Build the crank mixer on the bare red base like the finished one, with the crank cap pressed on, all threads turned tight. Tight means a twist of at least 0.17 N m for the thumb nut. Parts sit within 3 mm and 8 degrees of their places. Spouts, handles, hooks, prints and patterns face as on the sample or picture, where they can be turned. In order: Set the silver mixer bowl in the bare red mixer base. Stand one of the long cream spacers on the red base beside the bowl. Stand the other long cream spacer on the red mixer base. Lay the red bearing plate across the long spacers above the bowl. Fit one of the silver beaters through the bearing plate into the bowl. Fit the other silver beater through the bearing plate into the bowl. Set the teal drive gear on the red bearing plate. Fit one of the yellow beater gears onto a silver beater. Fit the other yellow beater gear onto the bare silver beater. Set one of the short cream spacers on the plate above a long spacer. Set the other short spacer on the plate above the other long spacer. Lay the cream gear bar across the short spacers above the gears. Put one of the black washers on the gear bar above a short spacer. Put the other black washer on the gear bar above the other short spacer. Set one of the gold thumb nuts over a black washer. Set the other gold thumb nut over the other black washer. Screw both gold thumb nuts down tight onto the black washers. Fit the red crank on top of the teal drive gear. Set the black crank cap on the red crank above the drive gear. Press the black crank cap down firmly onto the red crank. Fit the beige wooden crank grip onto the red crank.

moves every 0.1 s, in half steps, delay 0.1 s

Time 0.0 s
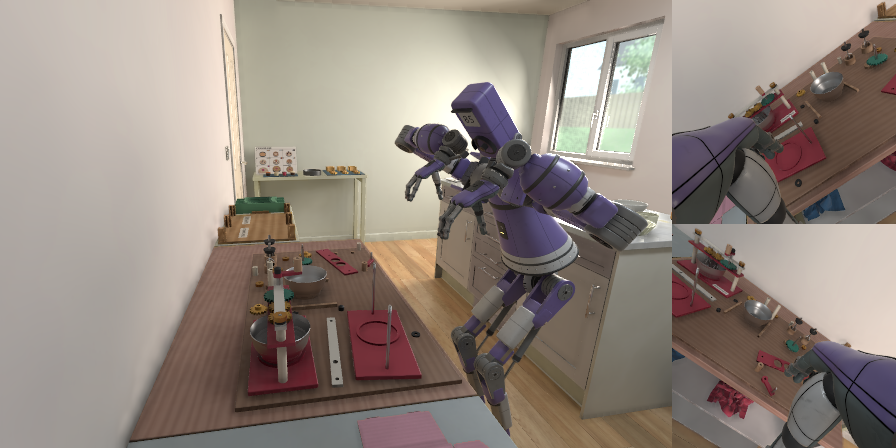C515 R582565577500600500402500482096t515488623i521606624m504606625r487607622e577518652 L583567477500600500598500518096t515512623i521394624m504394625r487393622e667558460

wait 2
L498500499
L496500498
L493500496500498500500e494502499
L492500494502496501500e491502500
L490498493502494501500e494500499
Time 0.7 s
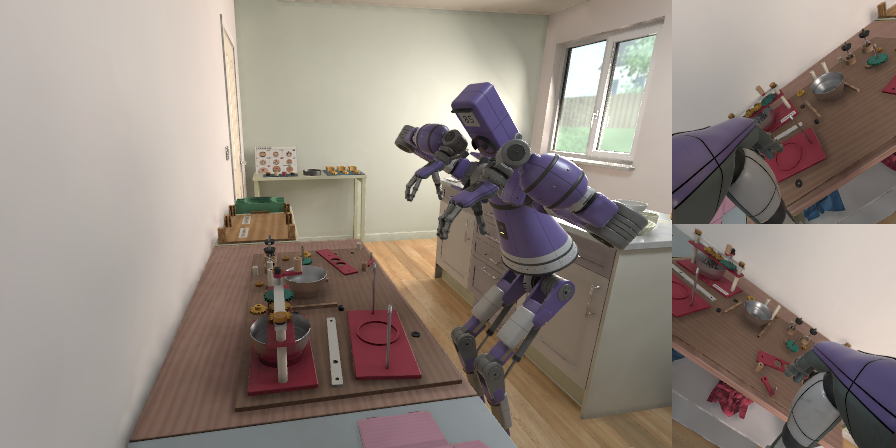C515 R582565577500600500402500482096t515488623i521606624m504606625r487607622e577518652 L582567477500600500598500518096t515512623i521394624m504394625r487393622e666558460

L488498492e494494499
L485498490500494500500e492494498
L484498488501494498500e487494498
L485498486503492499500e492494498
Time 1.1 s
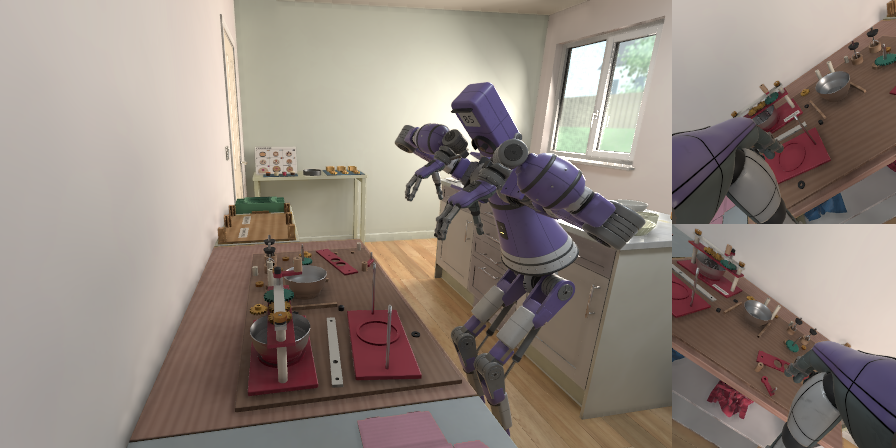C515 R582565577500600500402500482096t515488623i521606624m504606625r487607622e577518652 L580567475500600501597500522096t515512623i521394624m504394625r487393622e664557460

L486498484502492501500e494492499
L485498481500490500500e492490498
L486496480498490499500e490488497
L486496480498490499500e492490498
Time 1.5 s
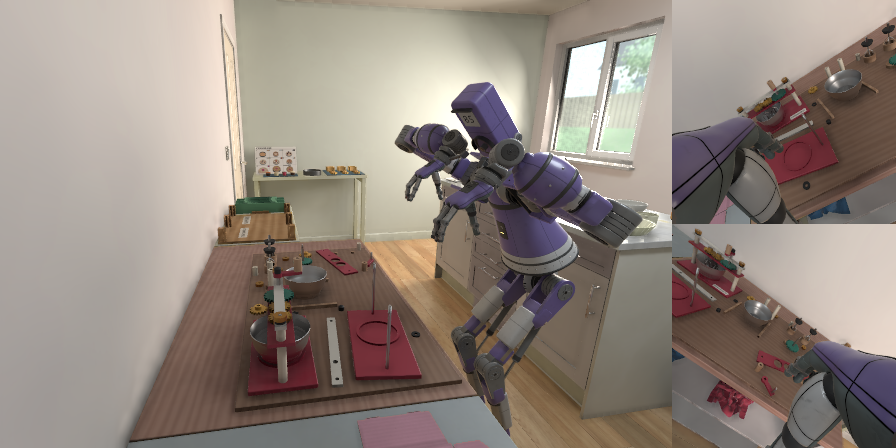C515 R582565577500600500402500482096t515488623i521606624m504606625r487607622e577517652 L577566472500600502596500527096t515512623i521394624m504394625r487393622e663556460

L488496479500490500500e495490497
L491496478499490502500e496488498
L494496477497490501500e499488497
L494496479498490499500e499488497
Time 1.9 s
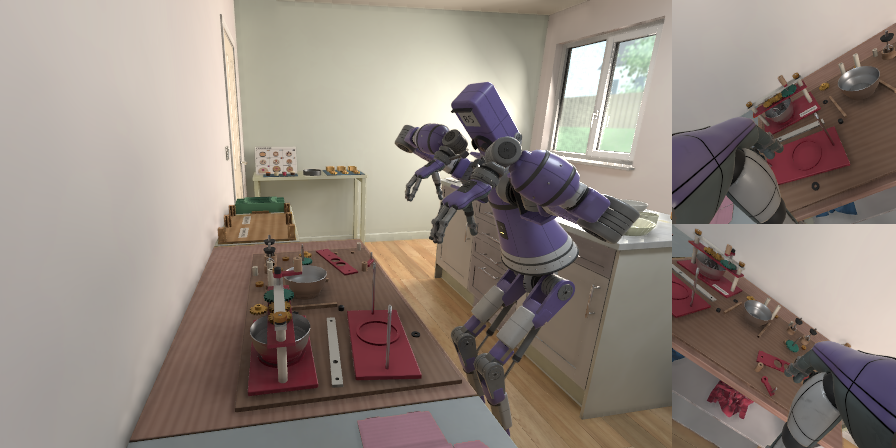C515 R582565577500600500402500482096t515488623i521606624m504606625r487607622e577518652 L574565467500600501594500535096t515512623i521394624m504394625r487393622e661553460

L494496479498492499500e498490499
Re502498501 L495498482500492500500e500492500
L497498483500492500500e498496499
L500496487499494502500e500496500
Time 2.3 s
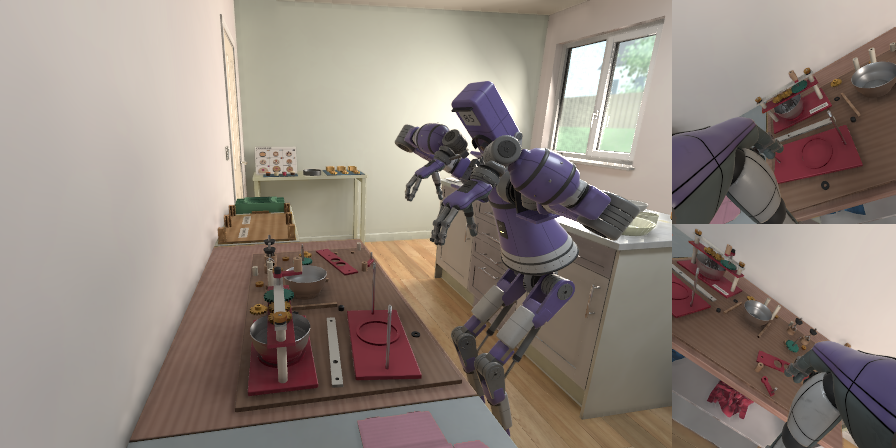C515 R582565577500600500402500482096t515488623i521606624m504606625r487607622e577517652 L573565463500600501592499540096t515512623i521394624m504394625r487393622e661551460

L500498491e500496500
L500500496498498499500e500496500
Le498498499
hold
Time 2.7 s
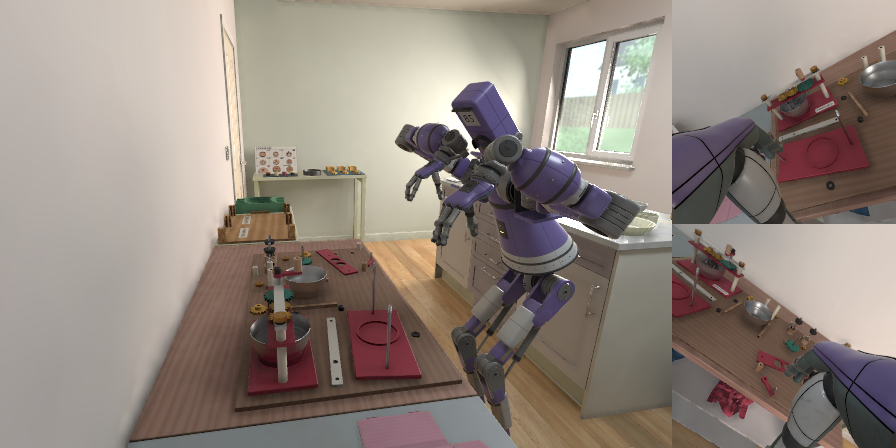C515 R582565577500600500402500482096t515488623i521606624m504606625r487607622e578517652 L573564461500600500590500543096t515512623i521394624m504394625r487393622e661551460

L500500500
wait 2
R503502499499500497500
R508506497495502491500
R516510495493502483500
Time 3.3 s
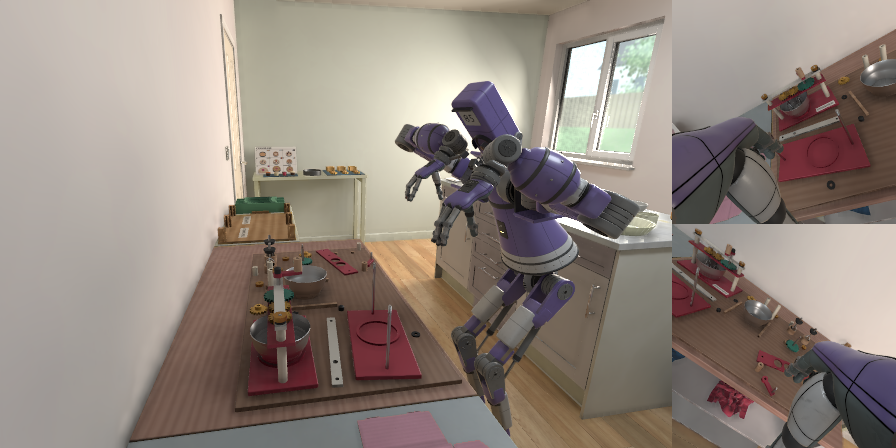C515 R582565577501600500402501482096t515488623i521606624m504606625r487607622e578517652 L573564461500600500590500543096t515512623i521394624m504394625r487393622e661551460

R524516492486504473500e496518513
R532518489483508463500e495522520
R543516485478510454500e493530523
R552512481475514443500e491540527
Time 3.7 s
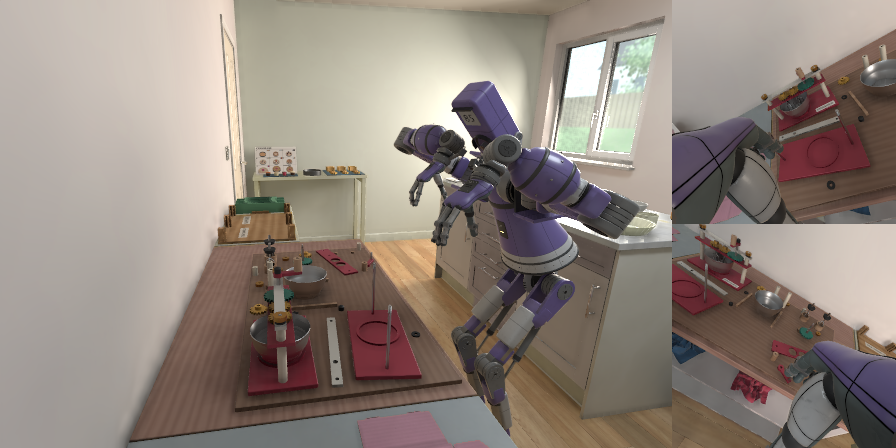C515 R587568575518598492403516484096t515488623i521606624m504606625r487607622e576520654 L573564461500600500590500543096t515512623i521394624m504394625r487393622e661551460

R561504476468518433500e494546530
R562488473466524425500e496550536
R562470470463530417500e498556541
R555450469461534407500e502562546
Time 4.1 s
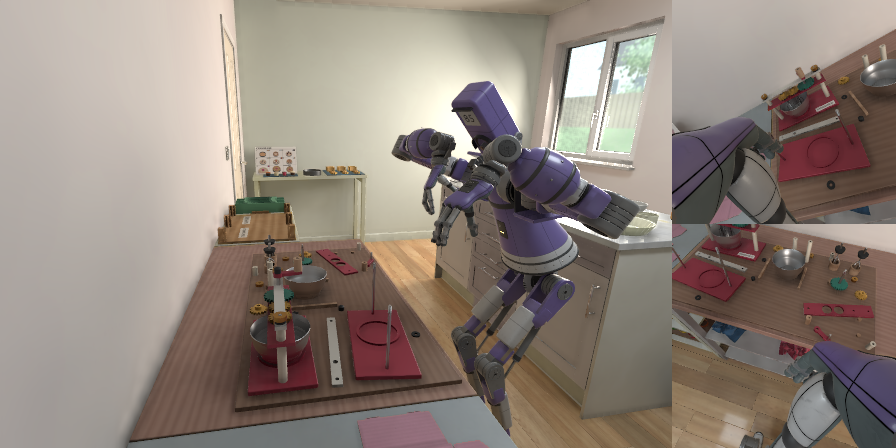C515 R601568570556577469417555488096t515488623i521606624m504606625r487607622e575529660 L573564461500600500590500543096t515512623i521394624m504394625r487393622e661551460

R537428469461540398500e506564547
R514404471462546388500e512566553
R482388478462552383500e518570554
R444380488463556375500e525570557
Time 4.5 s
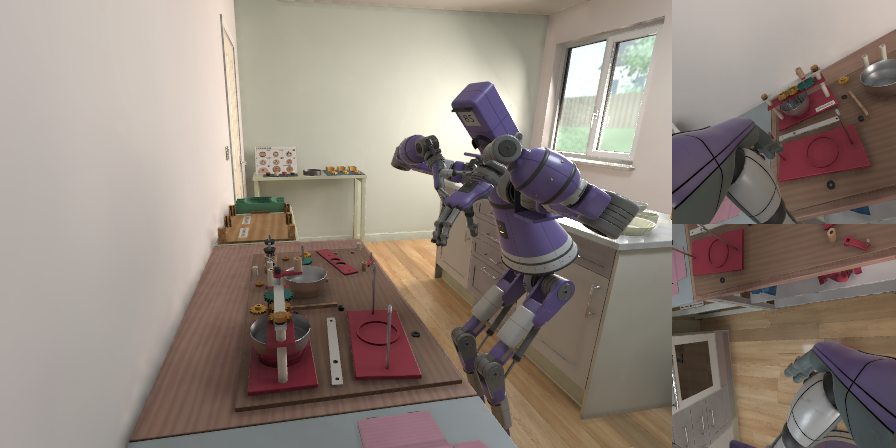C515 R609549562573505432478596483096t515488623i521606624m504606625r487607622e577545672 L573564461500600500590500543096t515512623i521394624m504394625r487393622e661551460

R400384504464560369500e533570559
R354398524465562362500e541564558
R316424548466566356500e549560560
R297458569469564355500e552546557
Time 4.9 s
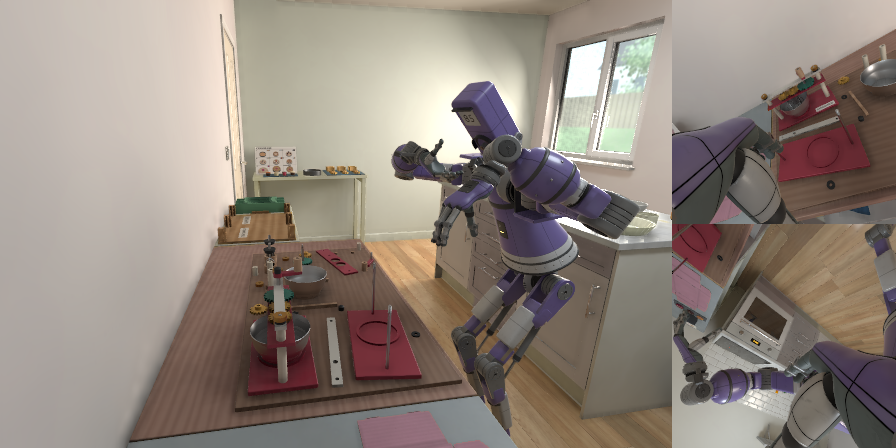C515 R584524563511442419550574454096t515488623i521606624m504606625r487607622e585557684 L573564461500600500590500543096t515512623i521394624m504394625r487393622e661551460

R290488586468562353500
R300508593465558354500
R331522586464552364500
R357526573463546379500
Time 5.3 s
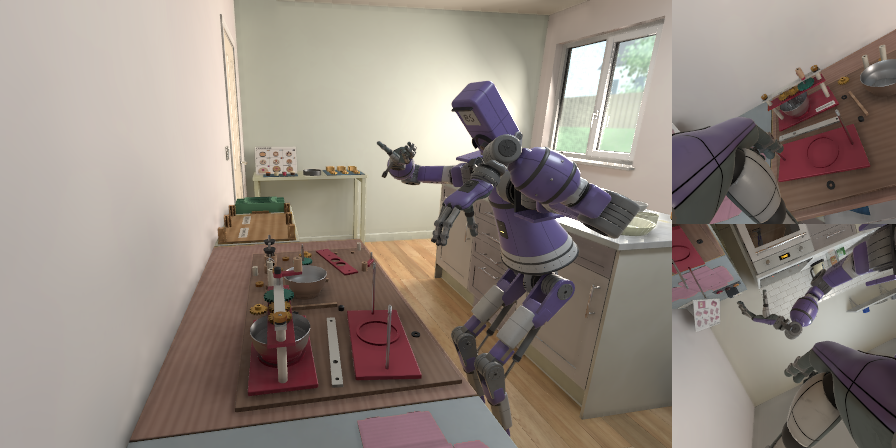C515 R545521578432456441564505423096t515488623i521606624m504606625r487607622e591561690 L573564461500600500590500543096t515512623i521394624m504394625r487393622e661550460

R383532561464544391500
R407542553465542398500
R429552550467542404500
R447560550469544409500e486482488
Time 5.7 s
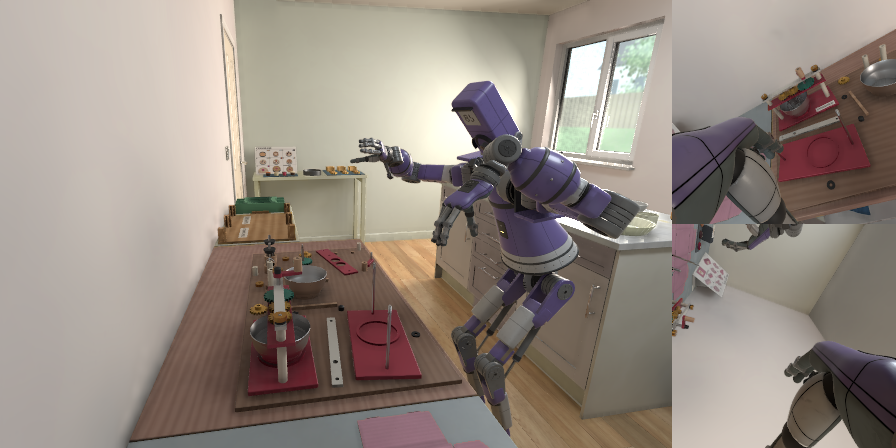C515 R516532594406522474510445417096t515488623i521606624m504606625r487607622e590558689 L573564461500600500590500543096t515512623i521394624m504394625r487393622e661550460

R468562547473542415500e487476489
R484562546475542419500e486478487
R500560540477542424500e486484487
R513556537482540433500e491482491
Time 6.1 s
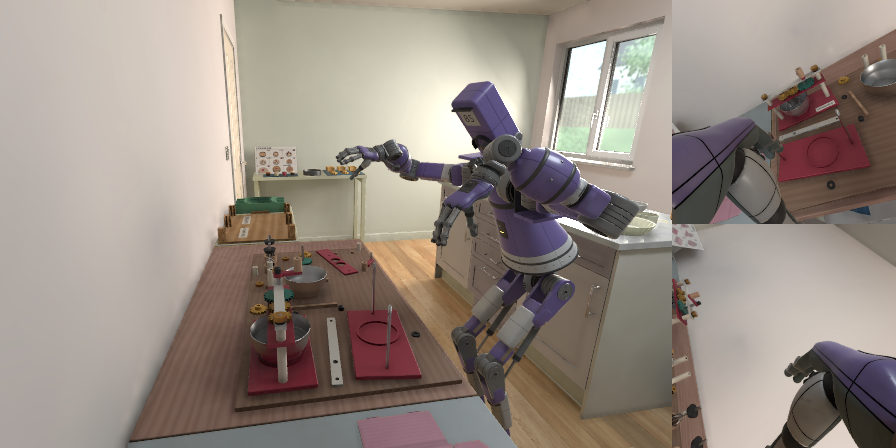C515 R511547604430571490452443434096t515488623i521606624m504606625r487607622e588554687 L573564461500600500590500543096t515512623i521394624m504394625r487393622e661551460

R523552536486538437500
R530544535489536441500
R532536529492534447500
R536530527495532455500
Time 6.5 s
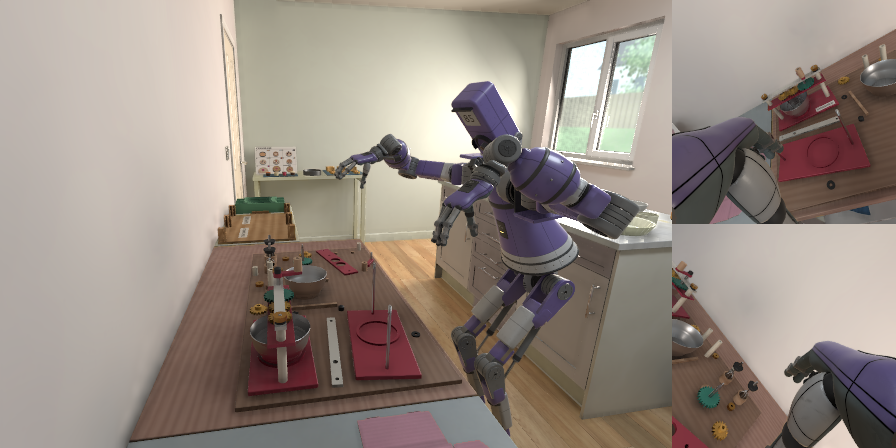C515 R516557611460592496419463454096t515488623i521606624m504606625r487607622e587552686 L573564461500600500590500543096t515512623i521394624m504394625r487393622e661551460

R533524523498528463500
R532518520498524468500e496482494
R528512516500520473500
R524508514502516479500
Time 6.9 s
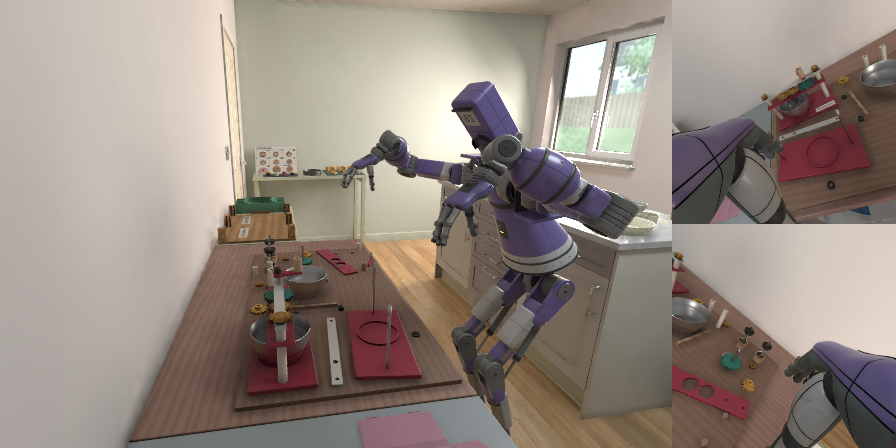C515 R525563616490599499404490475096t515488623i521606624m504606625r487607622e585548685 L573564461500600500590500543096t515512623i521394624m504394625r487393622e661551460

R517506511502510483500
R510504507501506489500
R505502503
hold
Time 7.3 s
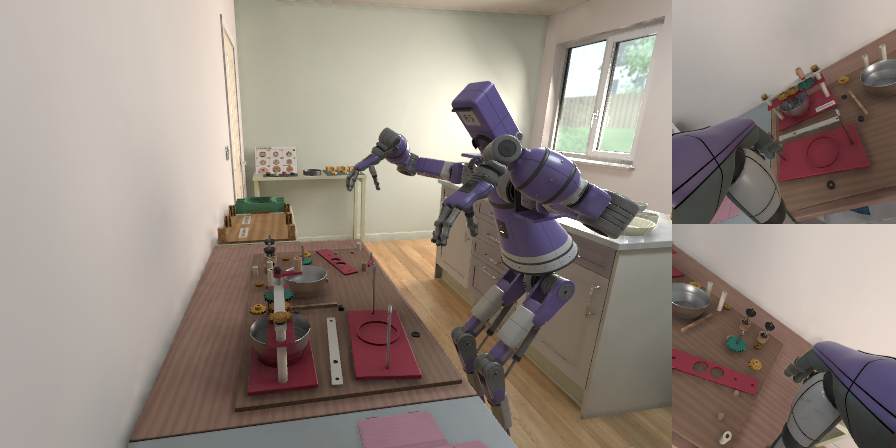C515 R529564618500600500402500482096t515488623i521606624m504606625r487607622e585548684 L573564461500600500590500543096t515512623i521394624m504394625r487393622e661551460

hold
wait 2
Li501500500r500511501
Li502500500m501500500r500542494
Li502500500m502500500r502563467
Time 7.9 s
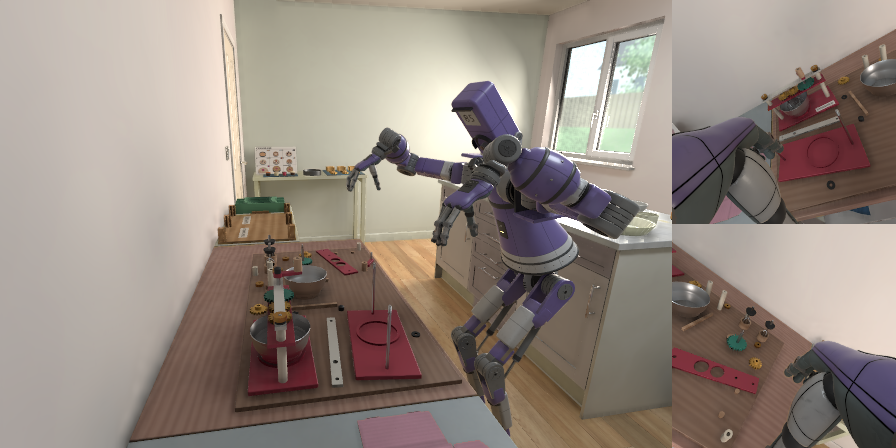C515 R529564618500600500402500482096t515488623i521606624m504606625r487607622e585548684 L573564461500600500590500543096t515512623i522395624m504394625r487402622e661551460

Lr503549448
Lr502521457
Lr501502478
Lr500499492
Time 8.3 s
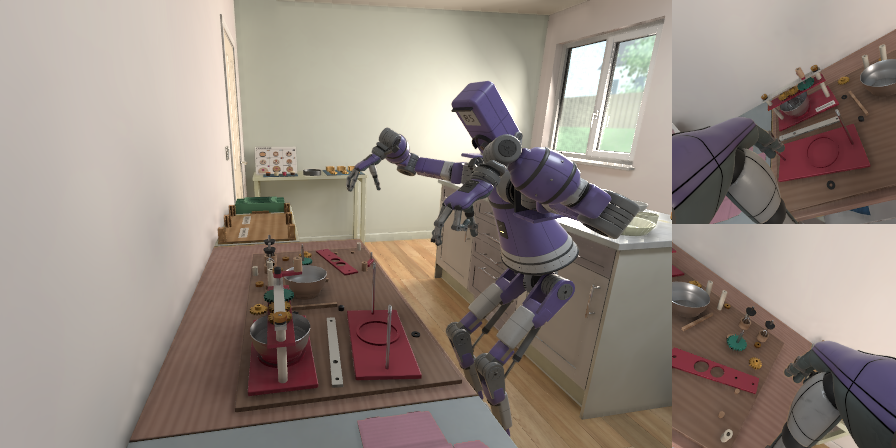C515 R529564618500600500402500482096t515488623i521606624m504606625r487607622e585548684 L573564461500600500590500543096t515512623i523394624m506394625r490460571e661551460

hold
Lr500500499 B504500500
B514499500
B528499500
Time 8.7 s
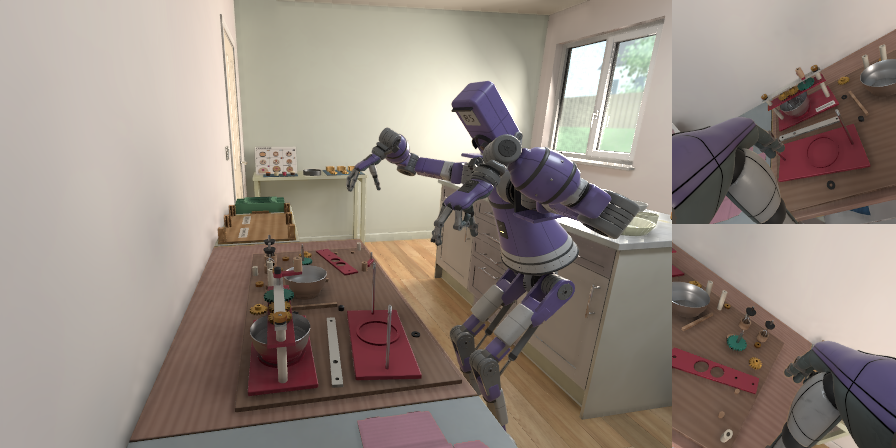C515 R529564618500600500402500481096t515488623i521606624m504606625r487607622e583548684 L573564461500600500590500543096t515512623i523394624m506394625r490460566e659551460

B542498500
B553498500
B561497500
B566497500
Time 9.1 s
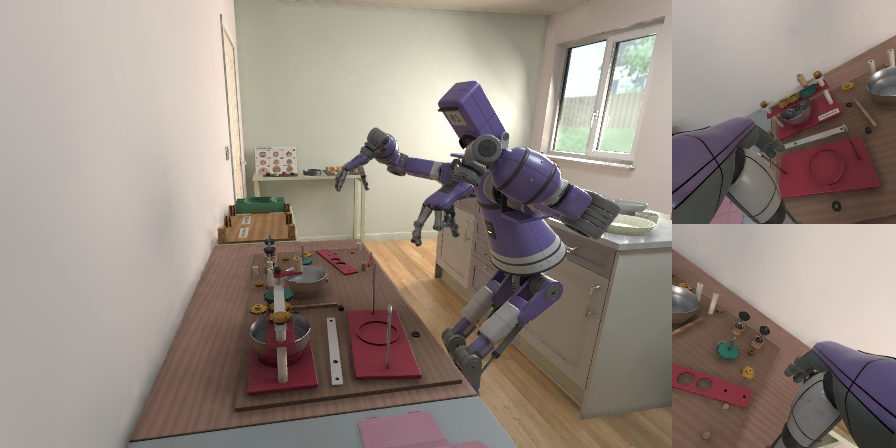C515 R514564616500600500402500482096t515488623i521606624m504606625r487607622e570548682 L558564459500600500590500543096t515512623i523394624m506394625r490460566e646551458

B565497500
B563497500
B555497500
B546497500
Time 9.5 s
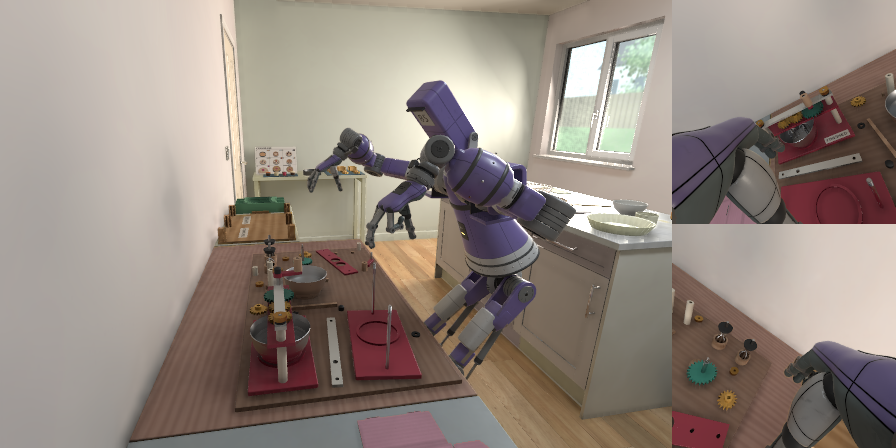C515 R484564612500600500402500482096t515488623i521606624m504606625r487607622e537548678 L528564455500600500590500543096t515512623i523394624m506394625r490460566e613551454

B534498500
B520499500
hold
hold
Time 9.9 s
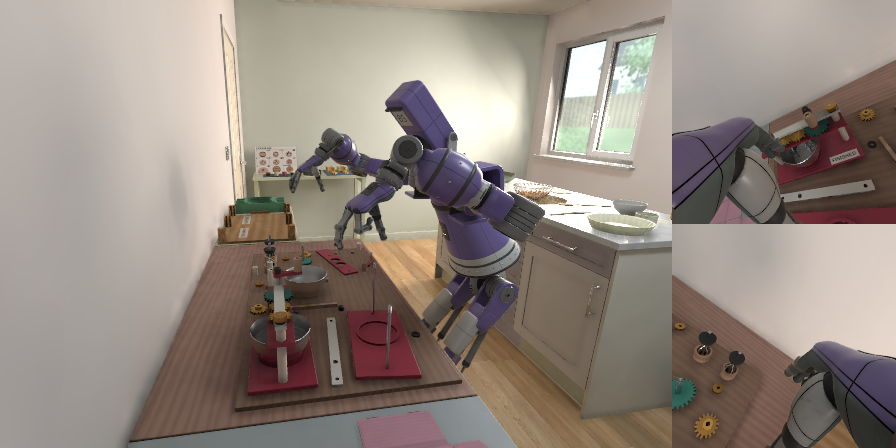C515 R471565611500600500402500481096t515488623i521606624m504606625r487607622e528548676 L515565454501600500590499543096t515512623i523394624m506394625r490460566e603551453

hold
hold
hold
hold
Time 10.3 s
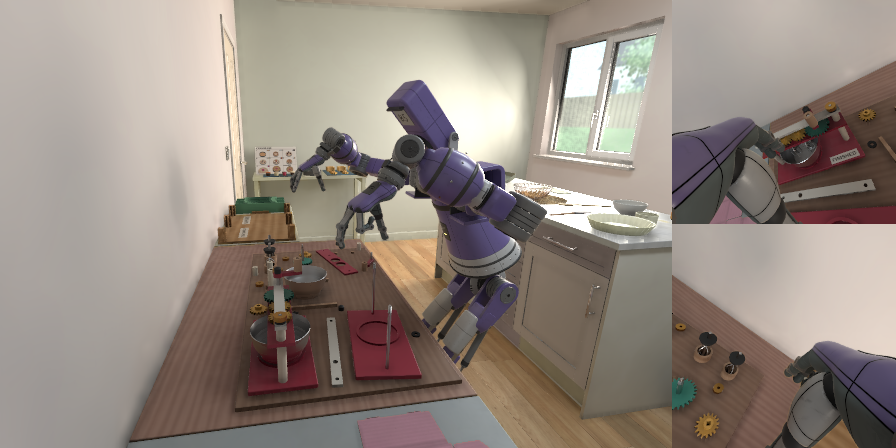C515 R473564611500600500402500481096t515488623i521606624m504606625r487607622e528548677 L517564454500600500590500543096t515512623i523394624m506394625r490460566e604551453

hold
hold
hold
L480512517501498498500t500498500i500505501m500502500
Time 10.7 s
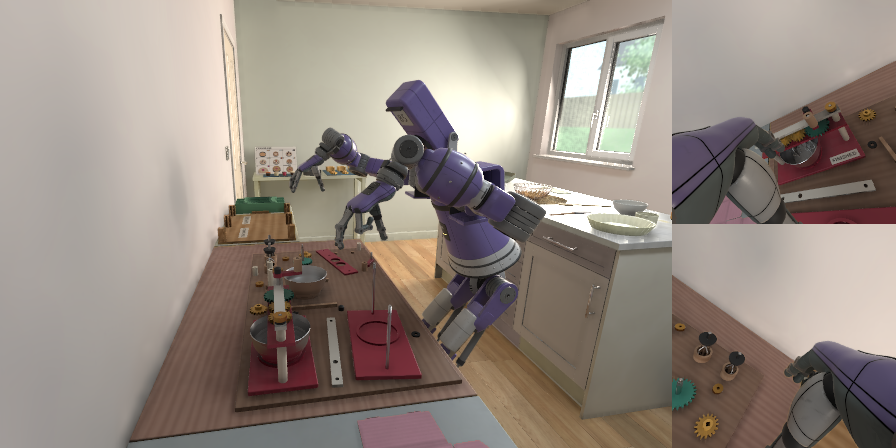C515 R472564611500600500402500482096t515488623i521606624m504606625r487607622e528548677 L516564454500600500590500543096t515512623i523394624m506394625r490460566e604551453

L459524538503494495500t500493501i500510501m500507500
L440536559504492491500t500488501i501514501m500512500
L428542569507490490500t500486501i501512500m500512500
L424546574507490490500t500488500i500511500m500512500
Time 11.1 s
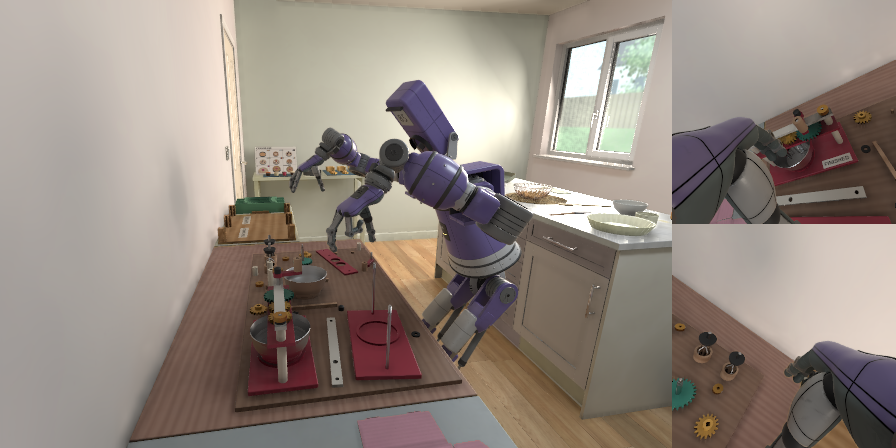C515 R472564611500600500402500482096t515488623i521606624m504606625r487607622e528548677 L507570463505600502588495547082t515502624i524408626m506404625r490460566e590553454

L422546573506488492500t500489500i500511500m500512500
L421548575504488491500t500488500i500511500m500512500
L421548575505488489500t500488500i500512500m501512500e405510543
L424546574507490490500t500490500i500511500m501512500e412508548
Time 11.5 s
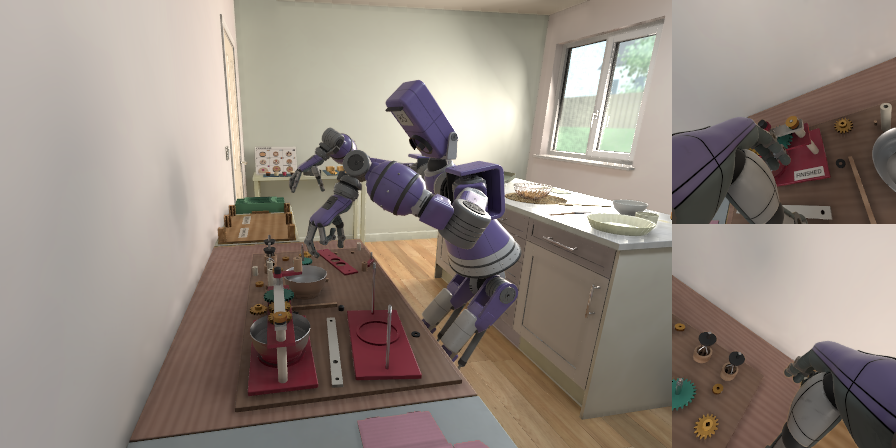C515 R472564611500600500402500482096t515488623i521606624m504606625r487607622e528548676 L491579478511599508583486553052t515487625i524422626m506419625r490460566e569557461

L424544574506490492500t500491500i500506500m500507500
L423548576506490492500t500497500i500503500m500505500
L424550574506490492500t500497500m500503500
L428552569506488492500t500497499i500503499
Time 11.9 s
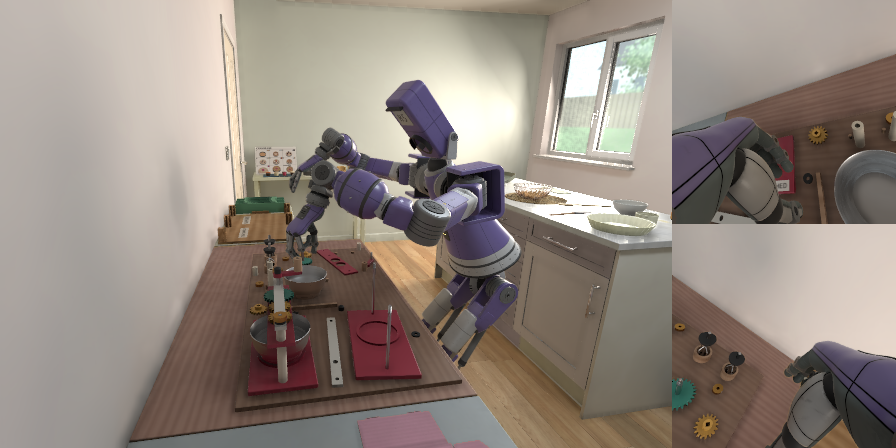C515 R472564611500600500402500482096t515488623i521606624m504606625r487607622e528548677 L478587491517598513579479558034t515478625i524430626m506428625r490460566e555559471

L438552559504490491500t501487497i499507498m500506498r500500498
L458552540503494495500t500498500i500501500m500501500r500500499
L480548519t500502501i500497501r500500501
L496532505r500500501
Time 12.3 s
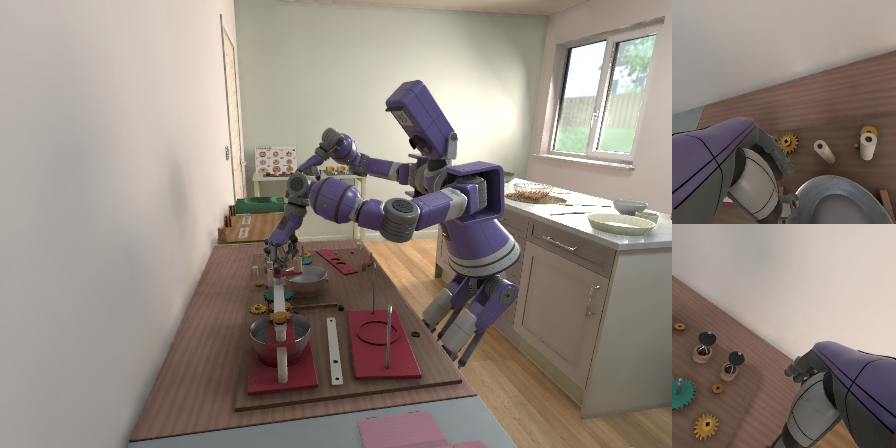C515 R472564611500600500402500482096t515488623i521606624m504606625r487607622e528548677 L465599504522596518573471562024t515472623i523434625m507432625r490460565e542563485

Lm500499500
hold
hold
L499518502
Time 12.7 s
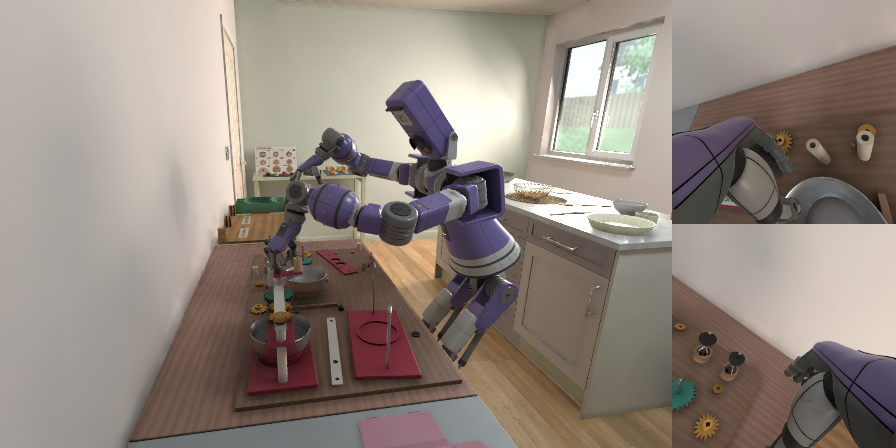C515 R472564611500600500402500481096t515488623i521606624m504606625r487607622e528548677 L465602504522596518573472562029t515475624i524431626m507431625r490460566e542564485

L497536501502500501500
L497546501
L497544501e505516498
L499540502e505512498
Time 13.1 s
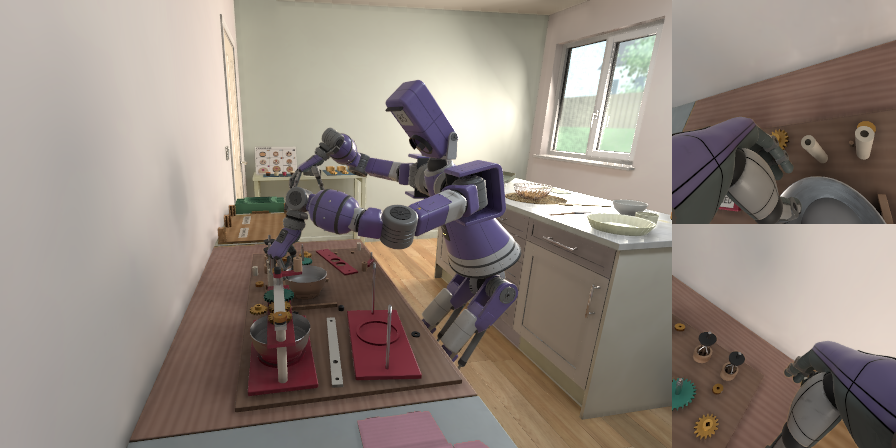C515 R472564611500600500402500482096t515488623i521606624m504606625r487607622e528548677 L464609504521596519573472562029t515475624i524431626m507431625r490460566e543567485

L500532500
L500526500
L500522500
L500514500
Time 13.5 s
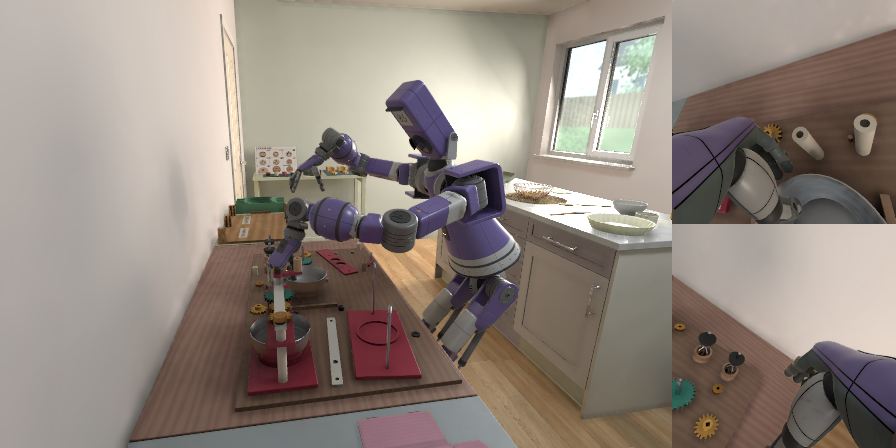C515 R472564611500600500402500482096t515488623i521606624m504606625r487607622e528548677 L464615505521596519573472562029t515475624i524431626m507431625r490460566e543570485

hold
hold
Lt500497500i500503500m500502500
Lt500495500i500506500m500505500
Lt500495500
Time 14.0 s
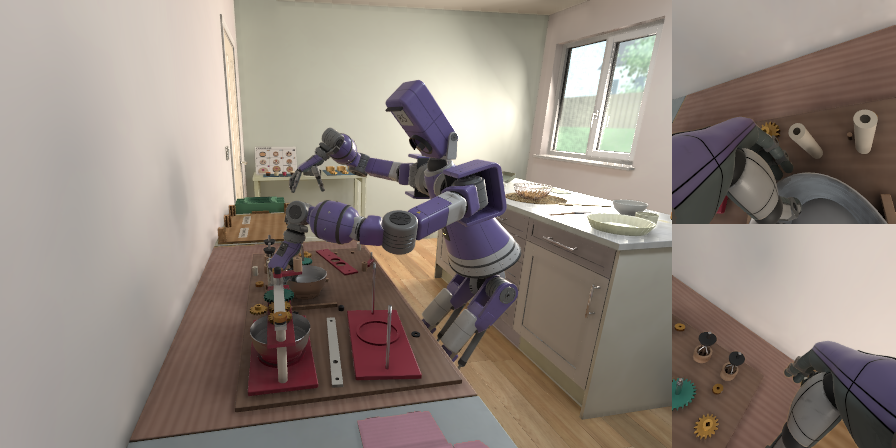C515 R472564611500600500402500481096t515488623i521606624m504606625r487607622e528548677 L464617505521596519573472562027t515474624i524433626m507432625r490460566e543570485

Lt500495500i500506500m500505500
Lt500496500i500506500m500505500
Lt500496500i500506500m500505500
Lt500496500i500506500m500505500
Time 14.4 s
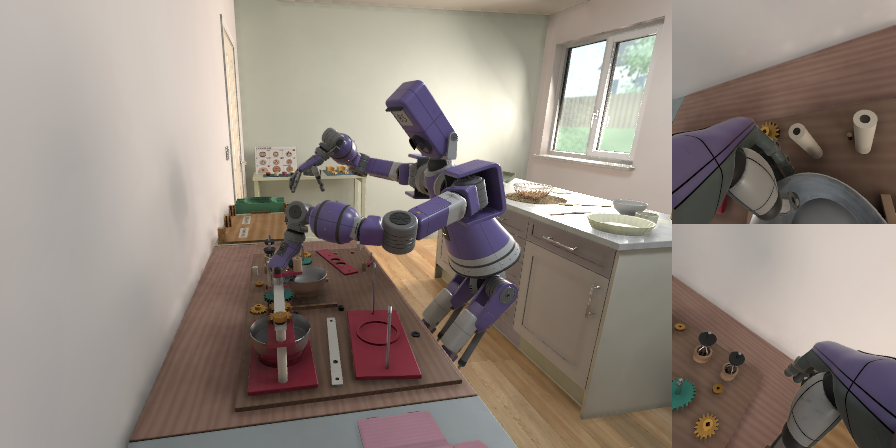C515 R472564611500600500402500481096t515488623i521606624m504606625r487607622e528548677 L464617505521596519573472562013t515468624i524440626m507439625r490460566e543570485

Lt499496500i500506500m500505500
Lt499495500i500506500m500505500
Lt500495500i500505499m500505500
Lt500495500i500503499m500505500
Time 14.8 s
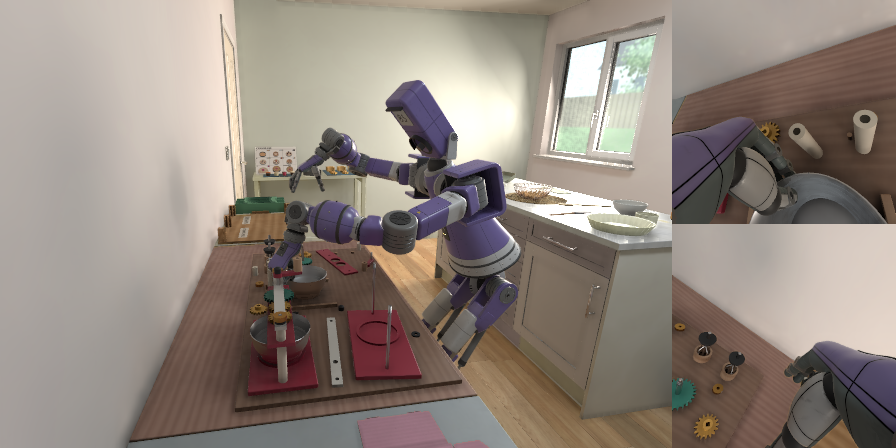C515 R472564611500600500402500481096t515488623i521606624m504606625r487607622e528548677 L464617505521596519573472562002t515463625i524447626m507445625r490460566e543570485

Lt501492497i499506498m499503498
Lt503476489i496513495m499509494r500500497
Lt505463479i494519491m498515490
Lt506461476i494521488m498517489r500500497
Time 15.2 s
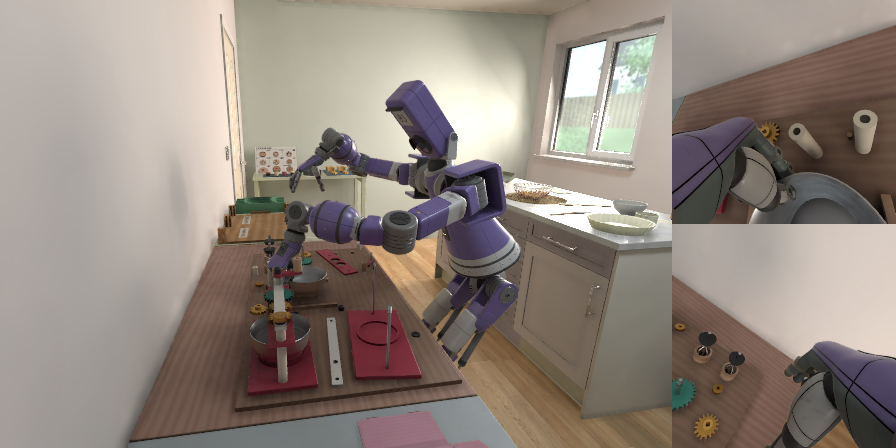C515 R472564611500600500402500482096t515488623i521606624m504606625r487607622e528548677 L464617505521596519573472562000t515460624i524449626m506448624r490460564e543570485

L500496500i493522489m498518489r500500497
L500476500t505467483i495518492m498515492
L500452500t505472486i495516493m498513493r500500497
L500428500r500499497
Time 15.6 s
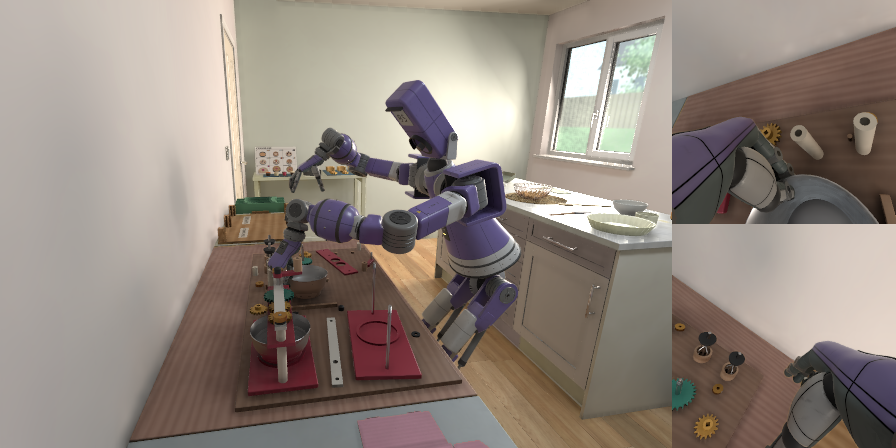C515 R472564611500600500402500482096t515488623i521606624m504606625r487607622e528548677 L464612504521596518573472562000t514460624i524450626m506448625r490460560e543568485

L500414500t505470484i495517492
L503406499t505465481i494517491m496516490r500499497
L505408494t506462478i493518491m496518489
L517414479500502500500t508460477i494519490r500499498e508456484
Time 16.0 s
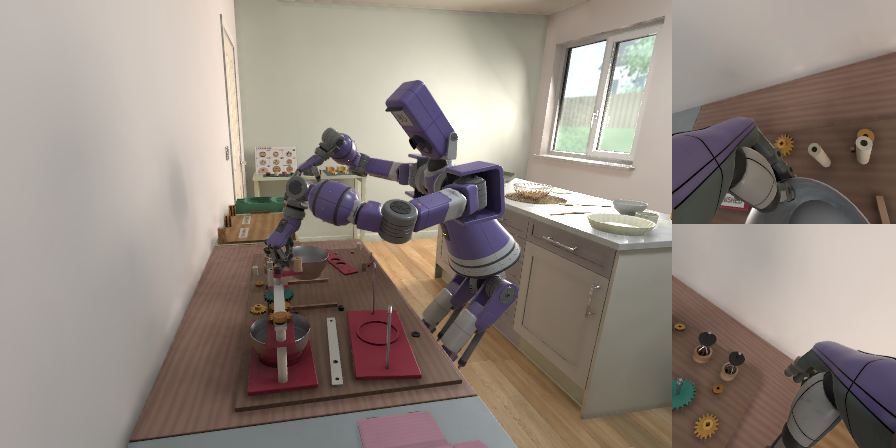C515 R472564611500600500402500482096t515488623i521606624m504606625r487607622e528548677 L465594504521596518573472562000t513460624i523451625m506448624r490458557e542560485

L529422463501504498500m499518489r500499499e521458470
L547436441501508498500t509461476i494520489
L560454427502510496500
L567470419502510496500
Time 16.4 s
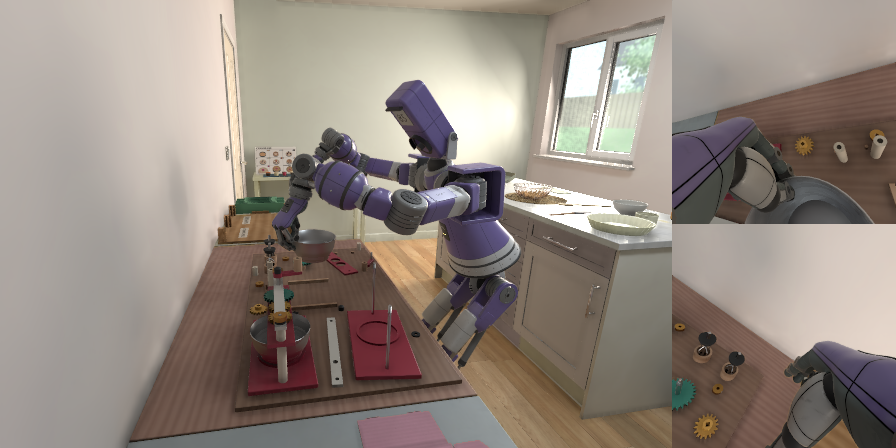C515 R472564611500600500402500481096t515488623i521606624m504606625r487607622e528548677 L472582495522596518576472559000t513460624i523451625m506448624r490457556e546555479

L567476417502510496500
L571478415502512496500
L571478415502512496500
L571478415502510496500
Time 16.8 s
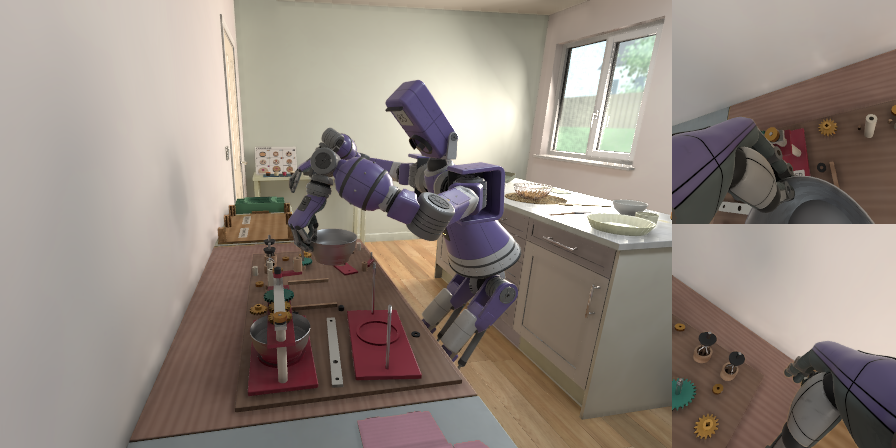C515 R472564611500600500402500481096t515488623i521606624m504606625r487607622e528548677 L488576476525595516580470552000t513460624i523451625m506448624r490457556e562554465

L568478415503510499500
L567480417503512499500e566486466
L567486417502512496500
L566502421502512496500
